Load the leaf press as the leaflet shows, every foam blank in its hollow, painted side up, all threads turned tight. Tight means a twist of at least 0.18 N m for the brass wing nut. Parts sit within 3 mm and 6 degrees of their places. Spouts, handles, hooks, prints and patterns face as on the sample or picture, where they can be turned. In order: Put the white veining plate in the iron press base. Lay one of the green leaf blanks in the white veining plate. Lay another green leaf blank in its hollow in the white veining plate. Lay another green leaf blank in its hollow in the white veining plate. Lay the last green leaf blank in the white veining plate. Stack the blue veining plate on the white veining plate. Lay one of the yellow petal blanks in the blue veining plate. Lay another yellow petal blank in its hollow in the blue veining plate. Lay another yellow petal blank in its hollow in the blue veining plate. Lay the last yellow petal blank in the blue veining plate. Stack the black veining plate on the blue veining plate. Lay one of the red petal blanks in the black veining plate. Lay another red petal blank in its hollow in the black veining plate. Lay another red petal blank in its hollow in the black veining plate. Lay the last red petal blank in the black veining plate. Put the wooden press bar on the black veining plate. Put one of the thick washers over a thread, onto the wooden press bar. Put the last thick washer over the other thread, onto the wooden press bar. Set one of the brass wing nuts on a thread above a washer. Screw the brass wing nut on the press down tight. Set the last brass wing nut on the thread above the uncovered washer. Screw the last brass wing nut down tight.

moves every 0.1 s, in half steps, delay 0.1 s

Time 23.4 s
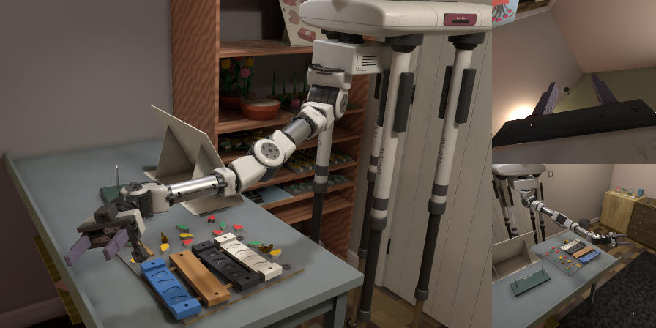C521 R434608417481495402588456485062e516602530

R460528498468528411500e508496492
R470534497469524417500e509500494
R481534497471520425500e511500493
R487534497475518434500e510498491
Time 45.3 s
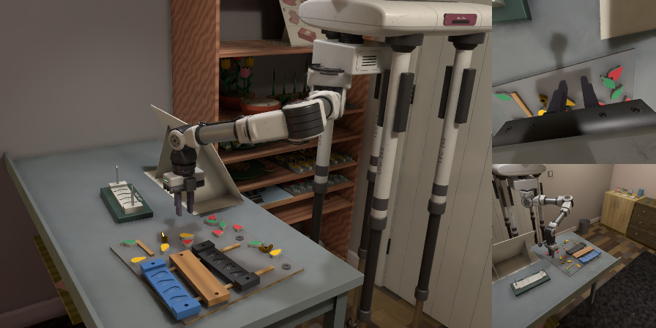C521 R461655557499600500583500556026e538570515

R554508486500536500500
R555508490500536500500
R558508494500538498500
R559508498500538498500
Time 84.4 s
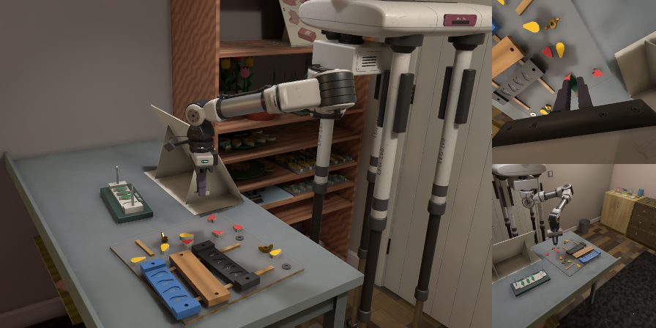C521 R471634550500600500473500596013e551552516

R401482551500492500500e399502531
R402482553500492502500e402506537
R402482553500492502500e407506542
R402480553500494502500e409508547
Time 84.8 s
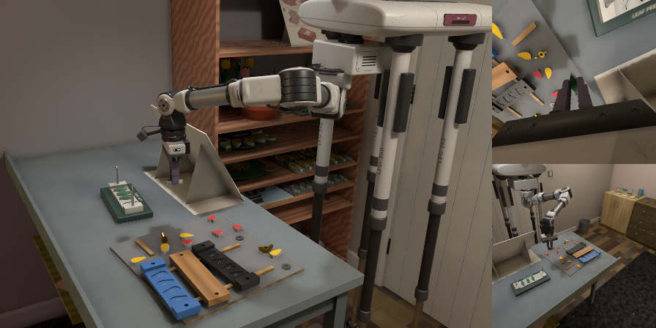C521 R448630562500600500467500594013e525553524

R404482555500494500500e409506556
R404482555498492500500
R408482554498492500500
R416488552500494502500
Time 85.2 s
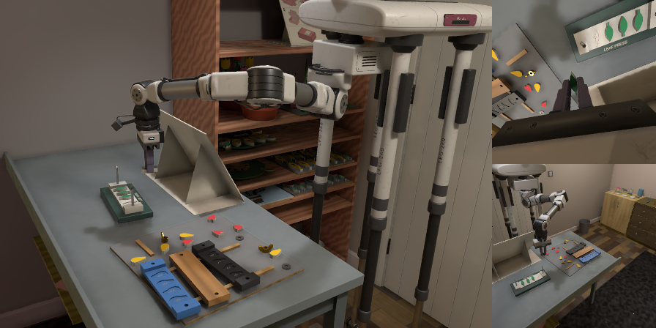C521 R431627572501600500463500593013e511554533

R434510541500494502500
R452538531e456526540
R469574518500494500500e469536526
R480598511500494502500e477550514
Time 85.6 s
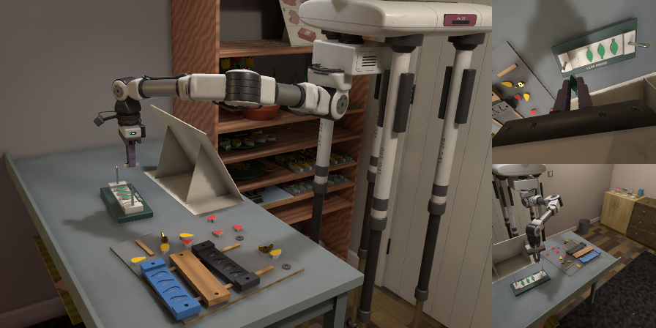C521 R416630581501600500459500591013e497561546

R491608504500494502500e483556506
R497602503500494502500e485554506
R499580502e493540504
R500558502498496500500
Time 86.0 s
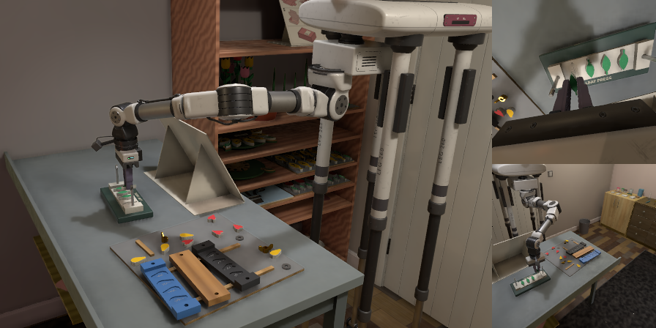C521 R414651582500600501455499589013e494571547

R500530500
R500512500500500500500
hold
hold
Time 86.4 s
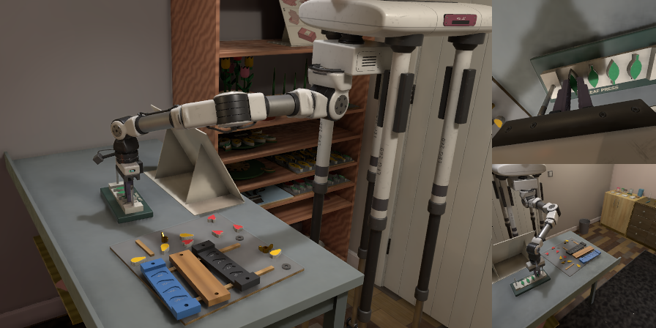C521 R414657583500600500454500589013e494573547

hold
hold
R500504498
R500508498
R500512500500498500500
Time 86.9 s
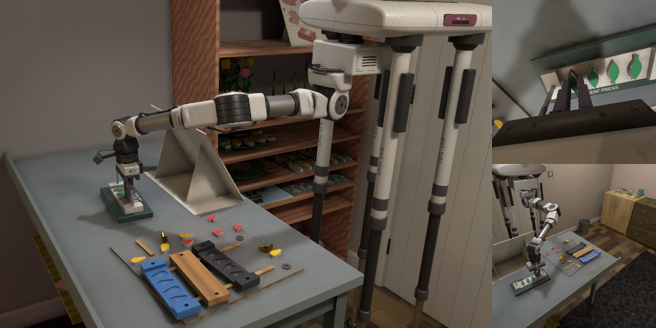C521 R414657582500600500454500589013e494573547

R500512502
hold
hold
R500500500
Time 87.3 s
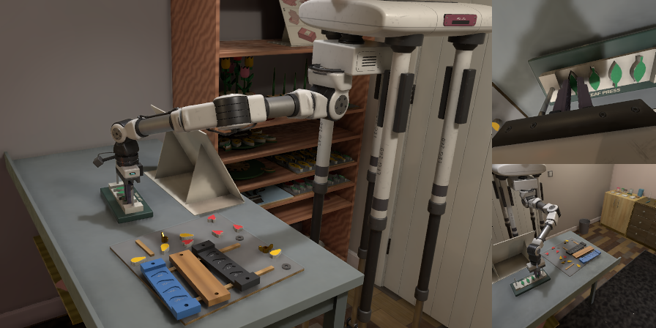C521 R414659582500600500453500588013e493575548

hold
R500500500500500500508
hold
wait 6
R500476500500504500500
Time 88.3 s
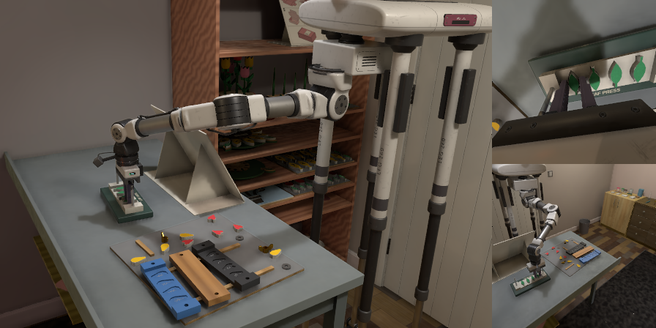C521 R414659582500600500453500588021e493575548

R500448500500508500500
R500416498500514500500e509456494
R501398496500520500500e513446493
R501388496500526500500e515440494
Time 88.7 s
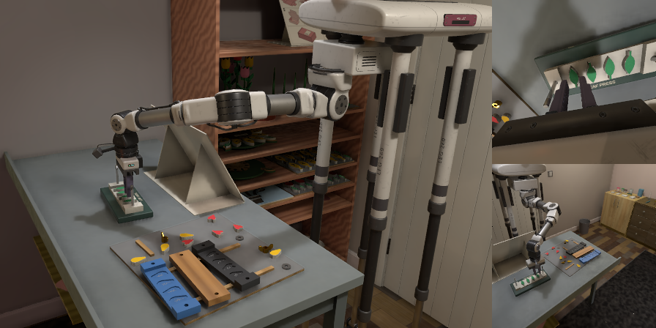C521 R414647582500600500460500591021e495567546

R504388493500528500500e512444497
R505392486500528500500e514448497
R509402479500526500500e518456491
R516434463500524500500e524470482
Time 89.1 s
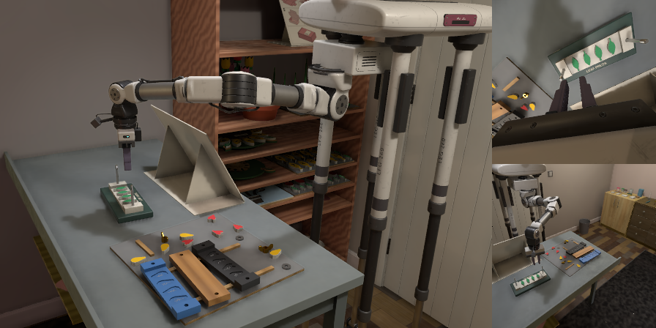C521 R414624580499600500478499598021e499556545

R525470444500522498500e533486469
R534500421500524498500e544502454
R541514407500528500540e554506445
R547522398500530500540e560510444
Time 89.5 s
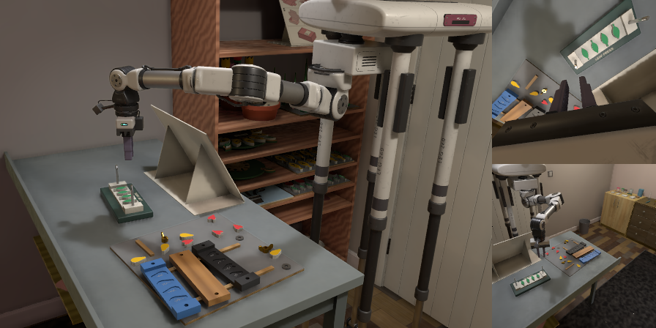C521 R420619567500600500495500600021e507555536

R546520396500530500540e559512448
R546520396500530500540e558514453
R546520396500532500528e557514457
R547522398500532498500e555514464
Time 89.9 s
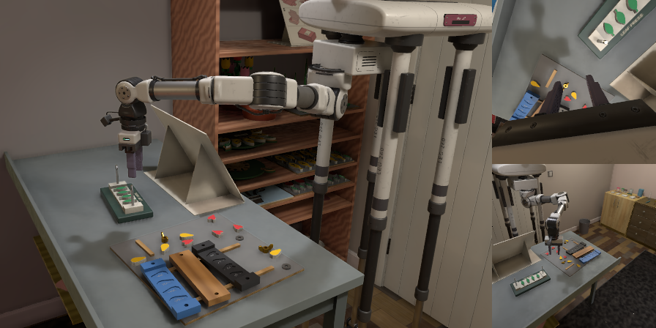C521 R429623546499600500517500599060e520558526

R546520396500532498500e551518467
R546520396500530500500e552520469
R546520396500530500500e551516473
R547520398500532500500e546512478
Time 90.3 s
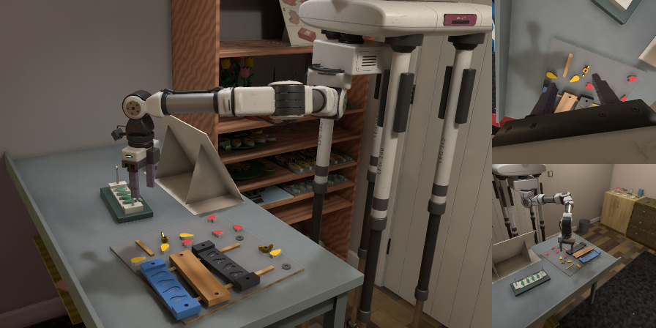C521 R438627527500600501536500593066e528561521

R547520398500532500500
R546520396500530500500
R546520396498530500500e535518485
R544518396498530500500e528516489
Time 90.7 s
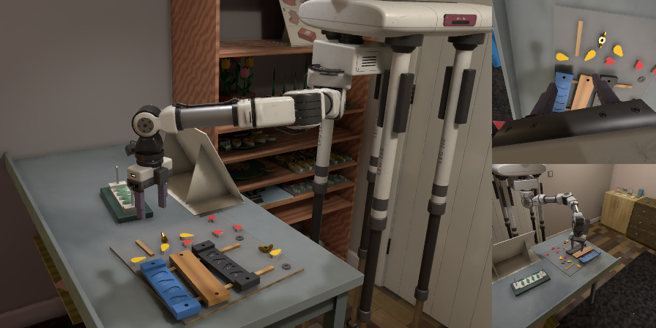C521 R448631503500600501558499582066e539565516

R545522398500530500500e520522491
R542540405500528500500e515532492
R537560417498528500500e509538494
R528580439498528500500e501544496
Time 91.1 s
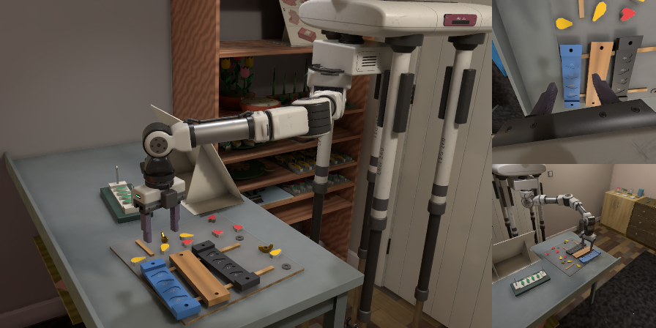C521 R456636485499600501572500570066e542569515

R517588461500524500500
R508578482500520500500
R502560493498514500500
R500532498
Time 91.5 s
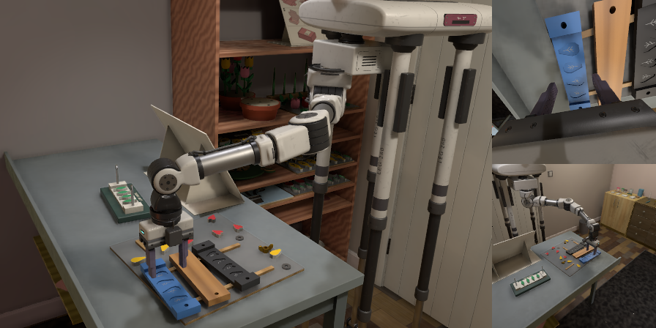C521 R460653476500600501583500556066e541579514

hold
R500498500500500500500
hold
R500502500
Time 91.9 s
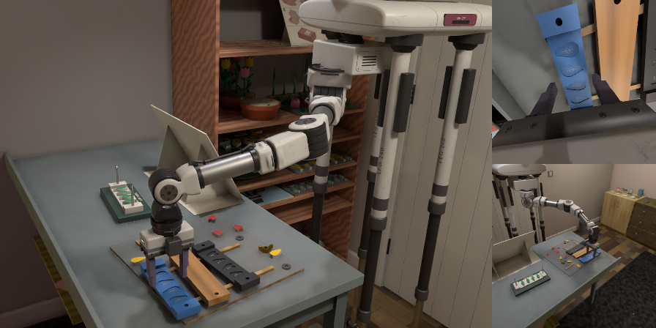C521 R460657476499600500584500554066e541581514

R500518500
R500534502
R500540502
R500532500
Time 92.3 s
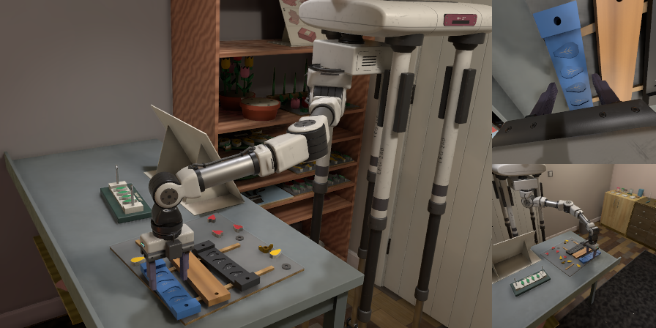C521 R461660476500600500584500554066e541583515

R500518500
hold
hold
R500500500500500500481
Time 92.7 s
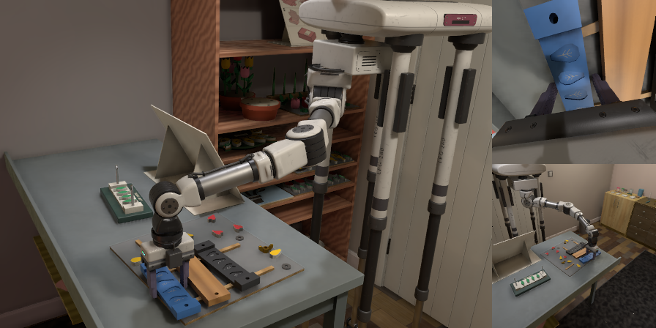C521 R460665476499600500584500554066e540586515

hold
hold
hold
hold
hold
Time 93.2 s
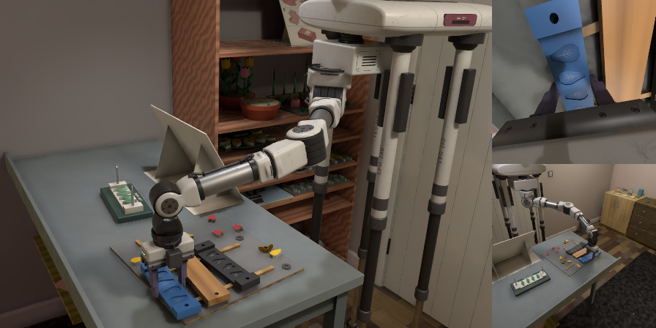C521 R460665476499600500584500554056e540586515

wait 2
R500474500e501476498
R497448505
R486422528
R475418556500502500500
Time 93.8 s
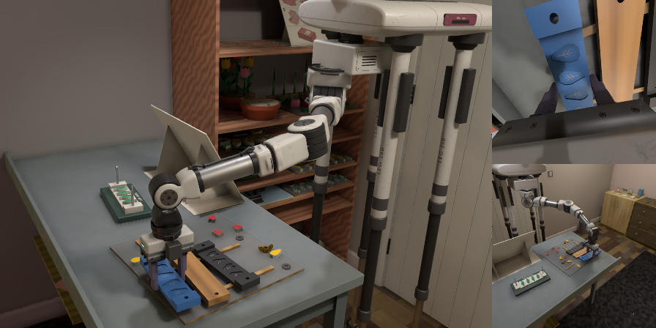C521 R460658477499600500584500554056e541582515

R464426577
R459444591e486464503
R455462602502502500500e479468507
R452472605e474474511
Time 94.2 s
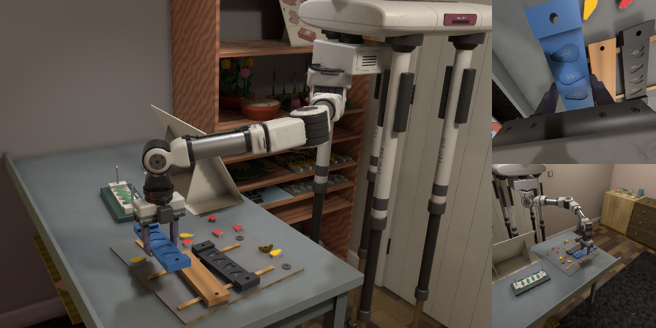C521 R453644493500600500585500553056e541574514

R450478607500502500500e466484513
R450482607500502500500e463486515
R451484609e457486519
R450486607502502500500e454488522
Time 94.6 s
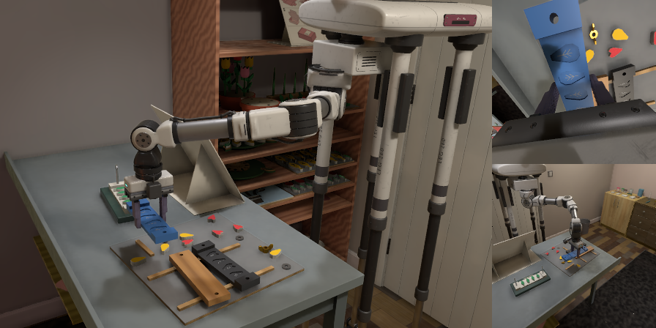C521 R442640518500600500586500552056e532569518

R450484607500504500500
R450484607
R452486607500502500500e440494533
R452486607502502500500e439490538
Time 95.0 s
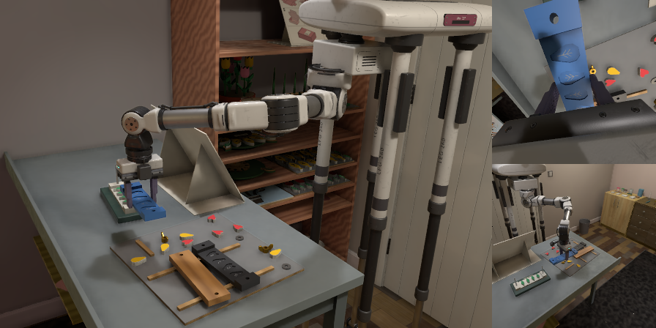C521 R432637540500600500587500550056e520568524

R452484607e438490542
R450484607500502500500e437496547
R450486607500502502500e434498551
R450486607500502502500e437500555
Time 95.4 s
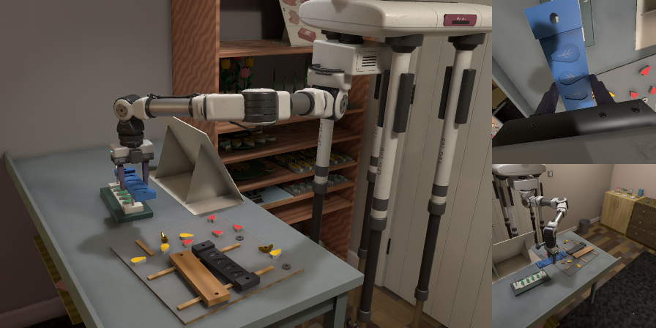C521 R423634559500600500587500549056e511566531

R450490607e437502561
R450492607500502500500e435502570
R454502604e438504573
R458510595500502500500e449510568
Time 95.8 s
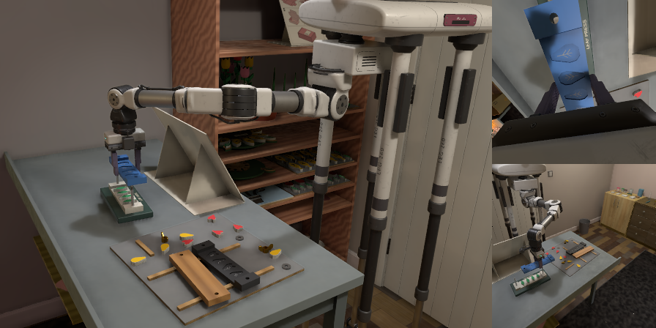C521 R413633581500600501588500548056e498567543

R468522570500502502500e463518550
R482530542e477522531
R492522516e491512513
hold
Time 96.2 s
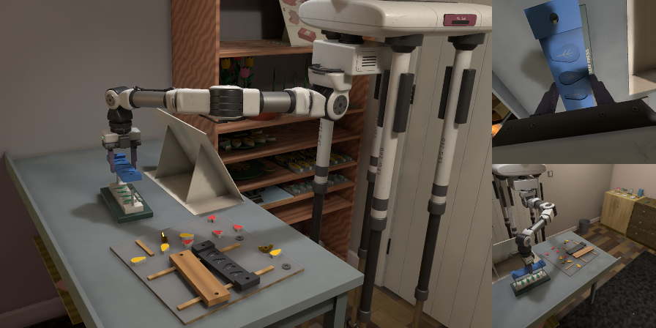C521 R407638595500600501588500547056e489570555

hold
hold
R500500500
R500502500
R502504500
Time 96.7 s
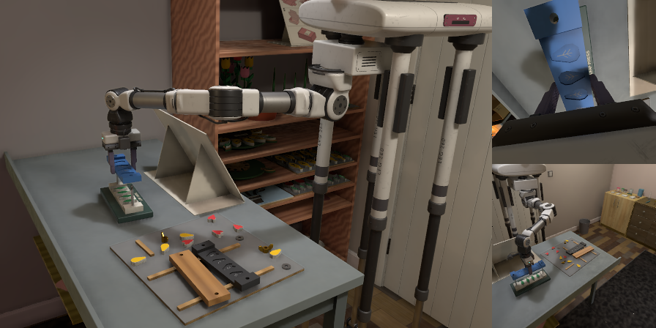C521 R407638595500600501588500547056e489570555

R502506500
R500508500
R500510500
R500512500
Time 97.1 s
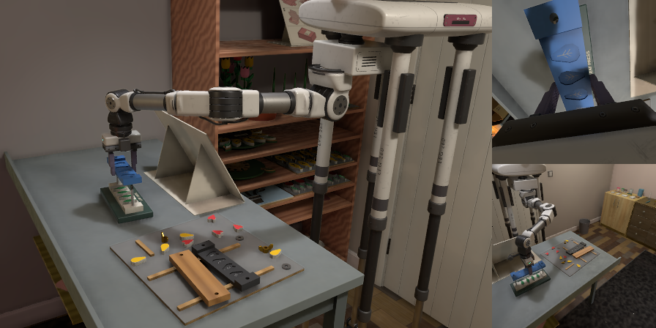C521 R407640594500600501588500547056e489571555

R500512500
R500510500
R500508500
hold
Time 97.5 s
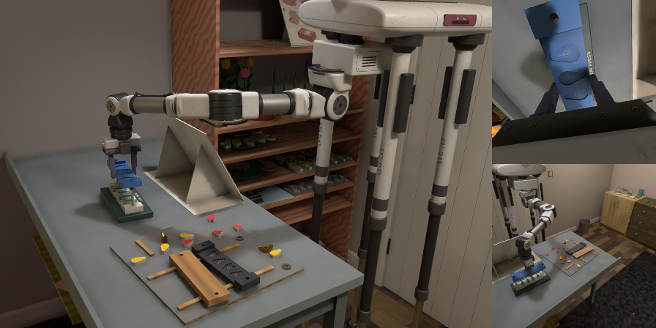C521 R407642595500600501588500547056e489573555

hold
hold
R500520500
R500540500
R500560500e495528505
